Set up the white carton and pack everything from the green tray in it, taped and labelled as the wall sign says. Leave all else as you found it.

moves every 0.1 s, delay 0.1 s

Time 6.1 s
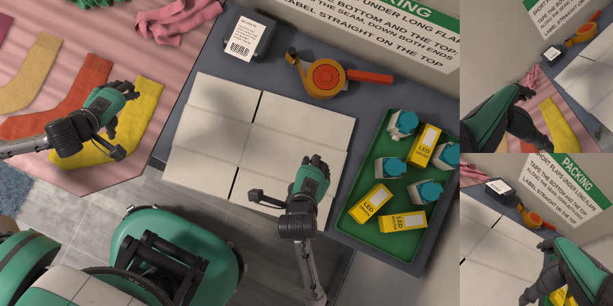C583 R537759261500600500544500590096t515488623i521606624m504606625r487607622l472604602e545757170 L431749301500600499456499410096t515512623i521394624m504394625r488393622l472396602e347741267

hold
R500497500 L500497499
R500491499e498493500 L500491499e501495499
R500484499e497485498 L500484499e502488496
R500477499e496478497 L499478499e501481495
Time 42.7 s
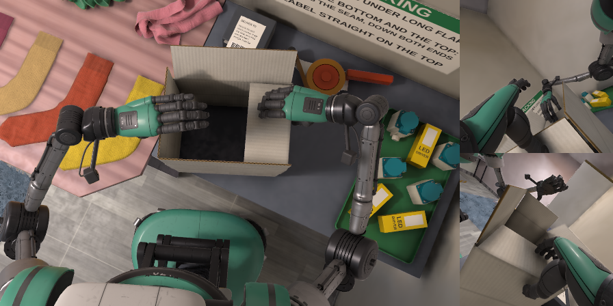C583 R525744297465593505408464517072t515504625i521590625m505592625r488590621l472592608e564743220 L472716286573567512433574498096t514536606i521370607m504369608r487369605l469375583e375751236

L520495487500500505500
Rm499497500 L524502495500500507500
L525507500500500508500
R501502501t501502500 L525509501500500508500
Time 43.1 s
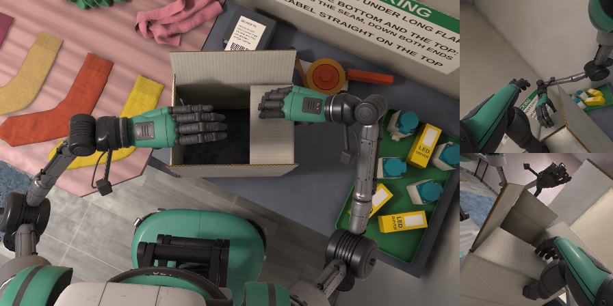C583 R525744297465594505408465517073t514501624i521589625m504589626r488590621l472592608e564743220 L482715282566575512425566498096t515537606i521370607m504369608r487369605l469375583e378747243

L524513501500500509500
Rt502505500 L522518500500500509500
Rt502506500 L521521500501500509500
Rm500498500 L519523500500500509500
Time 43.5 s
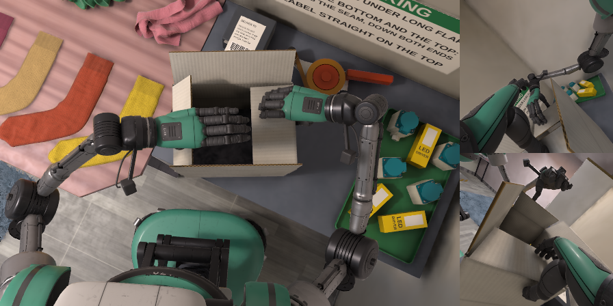C583 R525744297466594505408465517073t514501624i521589625m504589626r488590621l472592608e564743220 L490722282554583512416555499096t514537606i521370607m504369608r487369605l469375583e384743249

Rt502507501 L515524500500500509500
L511524501500500508500
Rt503507501 L508525501500500507500
L506525500500500507500
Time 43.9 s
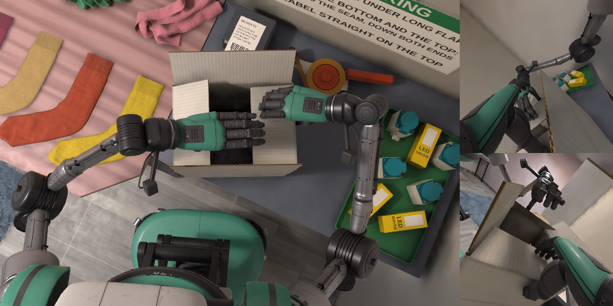C583 R525744297466594505408465517072t514502624i521589625m504590626r488590621l472592608e564743220 L495732282542590512409542499096t514537606i521370607m504369608r487369605l469375583e388742252

Rt503507501m500497500 L505525500500500509500t502499501
Rt502507501 L504524501500500512500
L503522501500501515500
Rt501507500 L502520500500500517500
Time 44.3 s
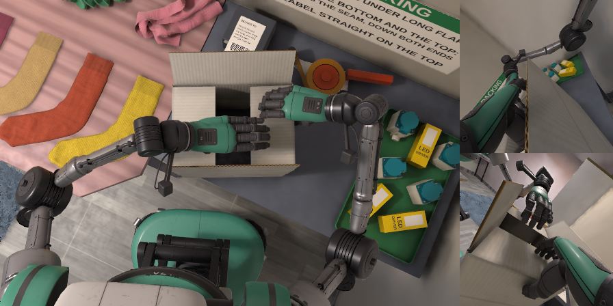C583 R525744298466594505408465517071t516504625i521589625m504590626r488590621l472592608e564743220 L496741282524596511403524499096t516537606i521370607m504369608r487369605l469375583e392739255

Rt500504500i500499500m500498500r500498500l500498501 L501518499501500518500
R500500500t500505500i500496500r500494500l500494501 L501517499501500517500
R500488500t499504500 L500511500500500510500t499499501
R499477500r500495500l500496500
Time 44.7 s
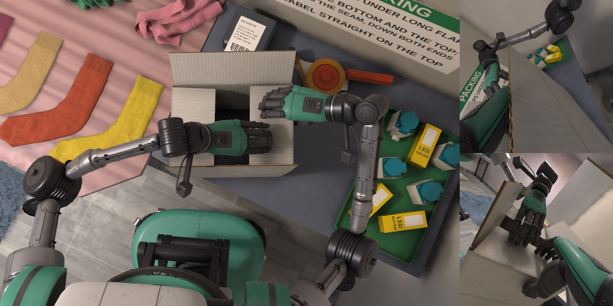C583 R525743297466594505408465517067t516506625i521586625m504589626r488585621l472586609e564742221 L496747282501599512400501499096t516537606i521370607m504369608r487369605l469375583e399733259

R499480500t499499500i500503500m501500500r500505500l500503500
Rt500498500m500501500l500506499
hold
R500500501
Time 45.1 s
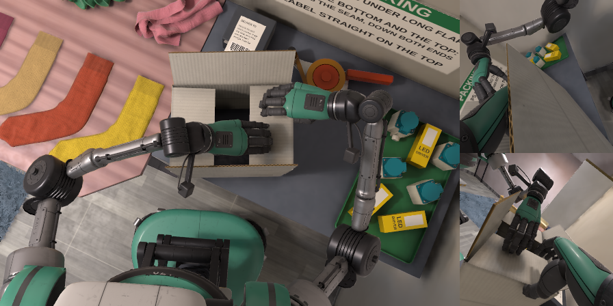C583 R525738297466594505408465517070t515504625i521589625m504589626r488590622l472591609e565741222 L496747282501599512400501499096t515537606i521370607m504369608r487369605l469375583e399733259

R500497501t500502500i500497500m500497500r500497500l500498500 Lt499499501
R502479499500499500500t500508500i500491500m500491500r500491500l500492500 L500503501500501500500m500501501
R503461499t500511500i500487500m500488500r500488500l500489500
R501458510499503498500t500511500i500488500m500488500r500488500
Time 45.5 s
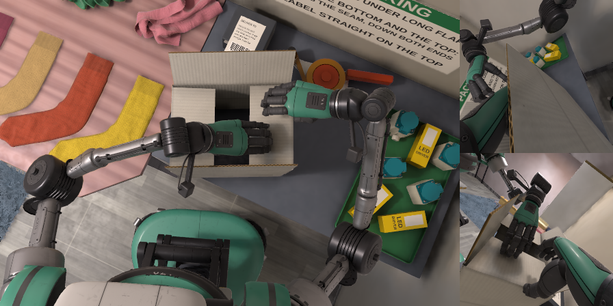C583 R525729297466594505408465516056t515510625i521581625m504582626r488582622l473582610e565737225 L496747282501599512400501499096t516537606i521370607m504369608r487369605l469375583e399733259

R497465524497507497500t500510500i500488500m500488500r500488500l500491499 Lm500501501
R492474538496512496500t500510500i500488500m500487500r500488500l500488500
R489482546495515495500t500510500i500488500m500487500r500488500l500488500
R488485548495516494500t500511500i500495500m500494500r500495500l500493500
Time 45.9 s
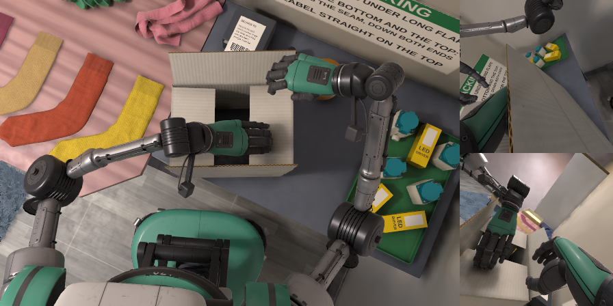C583 R523718311472596503409472532029t515522625i521566625m504566626r488567622l473569609e561726238 L496747282501599512400501499096t516537606i521370607m504369608r487369605l469375583e399733259

R488485549495516494500t500511500i500495500m500495500r500495500l500495500
R488486549495517494500t501507498i500495499m500497499r500497500 Lm500502501
R488489547496516494500t500501500i500498500r500498500
R491504535498512495500t500503499i500499499r500498500
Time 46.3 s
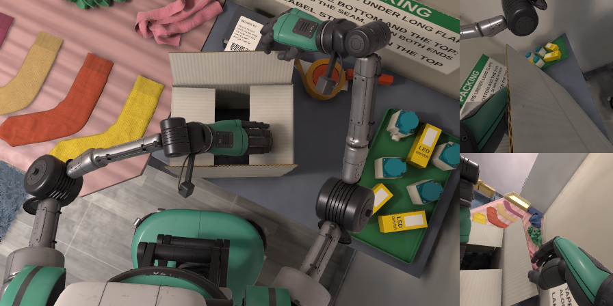C583 R518712331481598501418483554013t515532624i521560625m504561625r488562622l473564609e551712250 L496747282501599512400501499096t515537606i521370607m504369608r487369605l469375583e399733259

R495520521499507497500t501510498i500496499m500497499r500499500 Lt498498502m501502502
R499527505t499500500i500501500m500501500
R501522492t500504499i500498500m500499500 Lm501502502
R501511481501501499500t499495502i500502501m500501501
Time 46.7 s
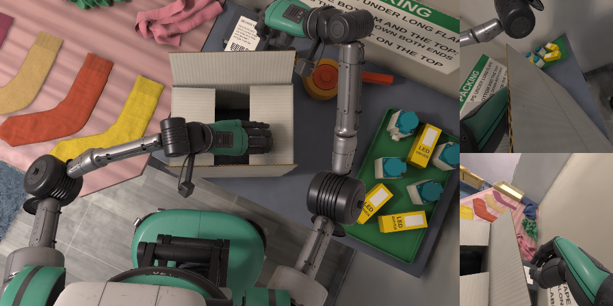C583 R517720334483599501421486559010t515535623i521559625m504560625r488561622l473564609e551716249 L496747282501599512400501499096t515537606i521370607m504369608r487369605l469375583e399733259

R501501474500501498500i500501501 L499503500
R500500470499500497500t502494502
R500501470499500497500t503493502
R500506470499500497500t504493502e518512482 Lm499502501
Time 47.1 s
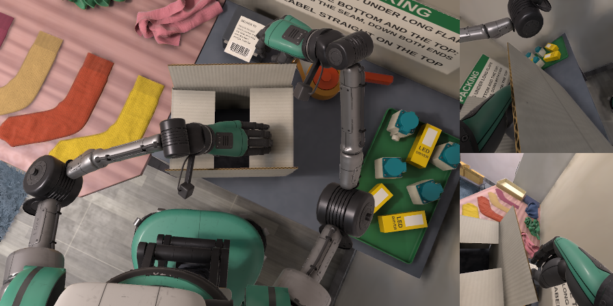C583 R517718323488599502421489560009t513537624i521561626m504560625r488561622l473564609e557721243 L496747281501599512400501499096t516536606i521370607m505369608r487369605l469375583e399733259

R500510471498500498500t504492502 Lt497499501
R500511471499500498500t503494501 Lm498503501
R500510472499500497500 Lm498503502
R500514474499500497500
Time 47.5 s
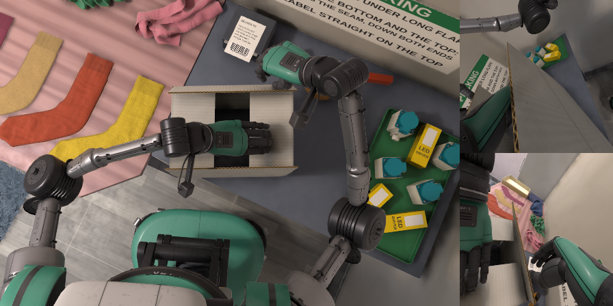C583 R517722310492600501420493560012t514533624i521561626m504560625r488561622l473564609e564726235 L496747281501599512400501500096t515536606i521370607m504370608r487369605l469375583e399733259

R500519477499500497500t503495501
R500524480499500497500t504495501
R500525484499500497500t504494501
R500524489499500498500
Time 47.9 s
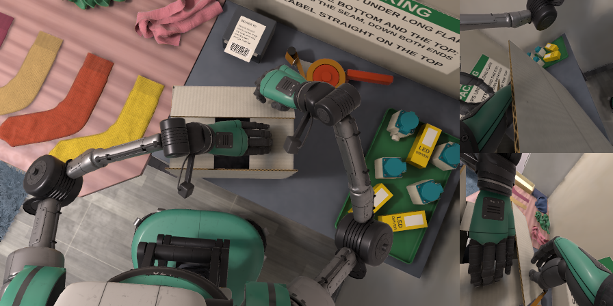C583 R517730302497600501420497560011t514535624i521561626m504560625r488561622l473564609e568731227 L496747281501599512400501500096t514536606i521370607m504370608r487369605l469375583e399733259

R499521493499500498500t504493502
R499522495499500498500t505492502
R499523497499500498500t506491503 Lt500499500
R501514499499500499500 Lm501502501
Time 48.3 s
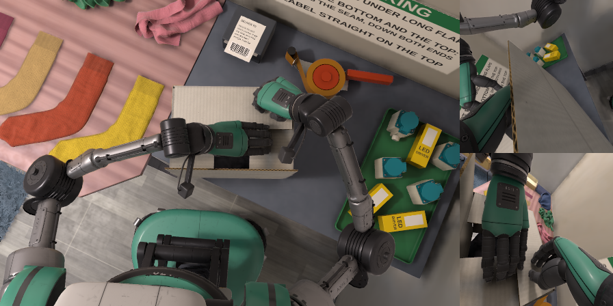C583 R517737299499600501420499560013t516533624i521561626m504560625r488561622l473564609e569733224 L496747281501599512400501500096t514536606i521370607m503370608r487369605l469375583e399733259

R501508499 Lt500499500
Rt502495501 Lt500499501
hold
Rt501495501 L500499502t500497503i500503503m500504504r500504503l501503503
L500482502t500492508i500509508m500509508r500510508l502507508
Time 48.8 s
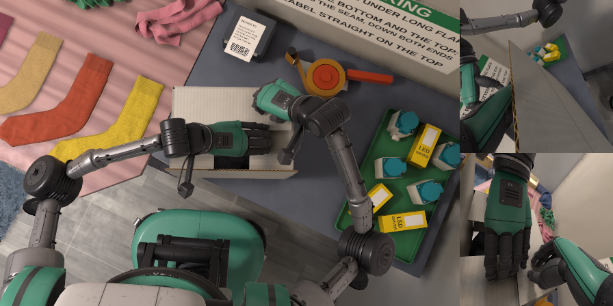C583 R517738299500600501420499560014t517532625i521560626m504560625r488561622l473564609e570734223 L496747281501599512400501500096t515536606i521370607m504369608r487369605l469375583e399733260

R501508501t501496501 L500462502t500488510i500512510m500512510r500513510l502509510
Ri501501500 L501451501499499499500i500513509m500513509r500513509l502508508
Rt500496501 L501452499499496498500t500492505i500513509m500513509r500513508l501510509
Rt500497501 L501464497499491496500i500512508m500513508r500512507l500511509e500482507
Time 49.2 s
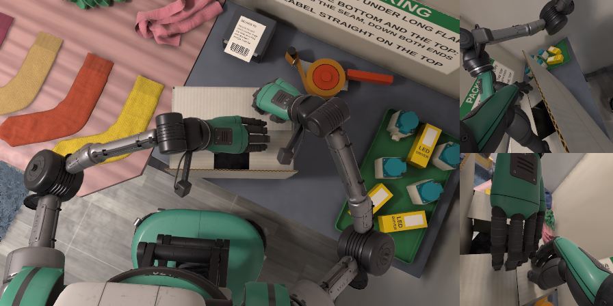C583 R517738299500600500420500560014t517531625i521560625m504560625r488561622l473564609e570733223 L496734282501599512400501499096t515526615i521382616m504381618r487382615l472384593e402727263

Rt499497501i500501500 L501477495498486493500t500496502i500512506m500512505r500511505l500511508e490486504
Rm500501500 L500485494498483492500t500496502i500514504m500513502r500512502l500509506e489493502
Rt498497501 L500487494498483493500t500495503i500513502m500512500r500511500l500510505
L501487494498483493500t500492504i500508499m500512500r500511500l500509504
